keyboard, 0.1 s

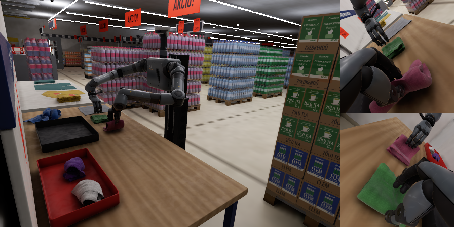R -562 472 1539, 9 99 -12, 56 -15 -81, 48, tips 17 15 124, 27 80 125, 6 80 125, -16 80 121. L -352 460 1274, -11 98 16, 58 20 -79, 7, tips 17 -38 121, 25 -61 124, 6 -62 124, -14 -58 121. Base. Camera 537, 1 29 96, 100 -4 0

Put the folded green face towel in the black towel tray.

R> f3 s1 z2 L> r6 s1 q1 j1 x7
